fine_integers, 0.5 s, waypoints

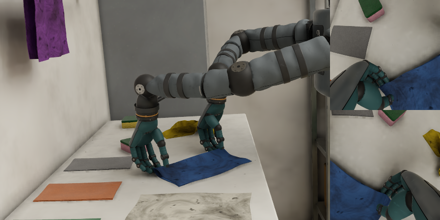R 400 -71 26, -29 38 -88, 62 -62 -48, 26, tips 15 26 124, 21 67 125, 4 67 125, -13 66 122, -28 69 109. L 548 76 27, -38 29 -88, -62 62 47, 27, tips 15 -25 124, 21 -67 125, 4 -67 125, -13 -67 122, -28 -68 109. Camera 380 1201 401, 13 -97 -19, -99 -11 -8
40028,-7065,2626,-24612,-9969,1827,2576,1507,2645,12399,2092,6713,12490,390,6729,12488,-1253,6613,12174,-2774,6868,10923,54850,7604,2741,11049,-26042,-6205,2679,1523,-2549,12413,2110,-6716,12526,390,-6740,12516,-1269,-6744,12176,-2791,-6781,10928

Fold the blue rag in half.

41114,-7952,5267,-25065,-10353,1415,4390,1513,1429,12397,2088,7845,12504,389,7865,12492,-1258,7929,12175,-2762,8013,10913,55577,6655,5276,10953,-26528,-5476,4360,1511,-1503,12416,2113,-7856,12521,387,-7872,12519,-1270,-7982,12173,-2777,-8006,10912
